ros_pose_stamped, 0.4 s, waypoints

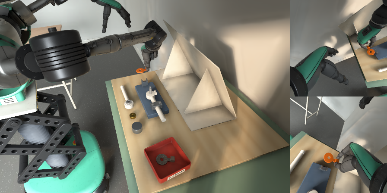R 566 -187 112, 0 0 -100, 28 96 0, 2, tips 15 34 124, 16 57 126, 6 44 65, -10 41 57, -22 41 52. L 495 -41 261, 0 0 -100, -100 0 0, 96, tips 15 12 123, 21 -106 124, 4 -106 125, -13 -107 122, -28 -104 102. Camera 268 -786 533, 31 67 -67, 89 -46 -5
right_pose: {position: {x: 0.5657, y: -0.1869, z: 0.1123}, orientation: {x: -0.142, y: -0.990, z: 0.000, w: 0.001}}
right_gripper: {position: 0.0023}
right_thumb: {thumb_x: 0.0147, thumb_y: 0.0335, thumb_z: 0.1242}
right_index: {index_x: 0.0158, index_y: 0.0573, index_z: 0.1262}
right_middle: {middle_x: 0.0062, middle_y: 0.0443, middle_z: 0.0646}
right_ring: {ring_x: -0.0099, ring_y: 0.0410, ring_z: 0.0574}
right_little: {little_x: -0.0218, little_y: 0.0412, little_z: 0.0521}
left_pose: {position: {x: 0.4954, y: -0.0409, z: 0.2611}, orientation: {x: 0.707, y: -0.707, z: 0.000, w: 0.001}}
left_gripper: {position: 0.0960}
left_thumb: {thumb_x: 0.0151, thumb_y: 0.0120, thumb_z: 0.1231}
left_index: {index_x: 0.0211, index_y: -0.1057, index_z: 0.1242}
left_middle: {middle_x: 0.0040, middle_y: -0.1062, middle_z: 0.1253}
left_ring: {ring_x: -0.0125, ring_y: -0.1069, ring_z: 0.1216}
left_little: {little_x: -0.0281, little_y: -0.1044, little_z: 0.1022}

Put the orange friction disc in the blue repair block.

right_pose: {position: {x: 0.5561, y: -0.2819, z: 0.1155}, orientation: {x: -0.093, y: -0.996, z: 0.000, w: 0.004}}
right_gripper: {position: 0.0000}
right_thumb: {thumb_x: 0.0159, thumb_y: 0.0454, thumb_z: 0.1207}
right_index: {index_x: 0.0178, index_y: 0.0445, index_z: 0.1219}
right_middle: {middle_x: 0.0062, middle_y: 0.0453, middle_z: 0.0630}
right_ring: {ring_x: -0.0099, ring_y: 0.0419, ring_z: 0.0566}
right_little: {little_x: -0.0217, little_y: 0.0417, little_z: 0.0510}
left_pose: {position: {x: 0.4954, y: -0.0408, z: 0.2612}, orientation: {x: 0.708, y: -0.707, z: -0.001, w: 0.000}}
